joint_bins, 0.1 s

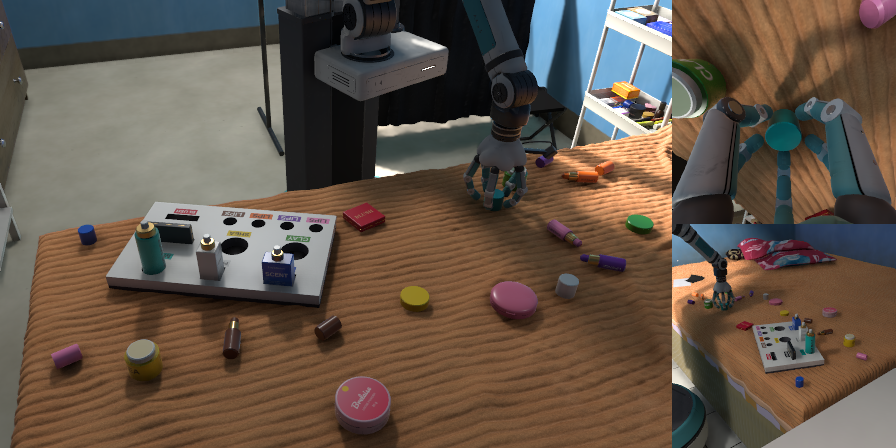R joints 8 36 101 0 43 91, 599 -77 675, 0 0 -100, -17 -99 0, 55, tips 0 -35 147, 34 -11 147, 21 29 147, -21 29 146, -34 -11 147. Torso joints 464. Base. Camera 1252 -1028 1398, -64 49 -59, 61 79 1

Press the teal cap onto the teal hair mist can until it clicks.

128 128 128 128 127 128 89 128 128 128 128 128 128 128 128 128 128 128 128 128 128 128 128 128 128 128
